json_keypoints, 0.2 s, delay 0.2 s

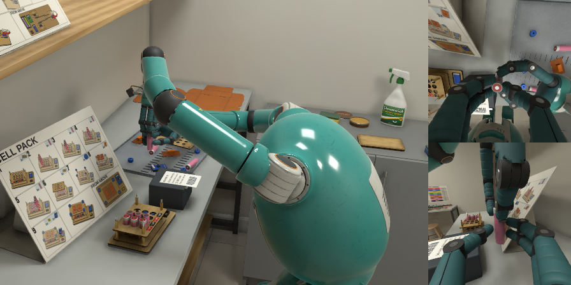R 508 -69 146, 30 95 1, 95 -30 1, 20, tips 0 -19 145, 12 18 146, -12 18 147. L 510 -66 183, 0 8 -100, -8 -99 -8, 9, tips 0 12 145, 12 -14 146, -12 -13 147. Base. Camera 28 1426 858, 17 -90 -41, -98 -21 6
{"right": {"points": [471.9, -183.0, 145.2, 488.5, -62.5, 146.1, 526.9, -74.5, 146.5], "thumb": [0.0, -19.1, 145.2], "index": [11.5, 18.4, 146.3], "middle": [-11.5, 18.0, 146.8]}, "left": {"points": [510.0, -75.4, 303.0, 509.0, -80.1, 182.2, 511.4, -51.6, 184.5], "thumb": [0.0, 12.0, 145.4], "index": [11.5, -14.1, 146.0], "middle": [-11.5, -13.5, 146.7]}, "base": [0.0, 0.0, 0.000]}

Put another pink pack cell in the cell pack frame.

{"right": {"points": [469.0, -194.4, 145.6, 485.0, -73.7, 145.0, 524.7, -86.1, 145.4], "thumb": [0.0, -19.7, 145.2], "index": [11.5, 19.0, 146.3], "middle": [-11.5, 18.4, 146.7]}, "left": {"points": [511.9, -62.6, 303.9, 511.3, -63.1, 183.5, 513.0, -43.2, 185.1], "thumb": [0.0, 3.0, 141.4], "index": [11.5, -8.1, 144.0], "middle": [-11.5, -5.8, 143.7]}, "base": [0.1, 0.2, 0.000]}
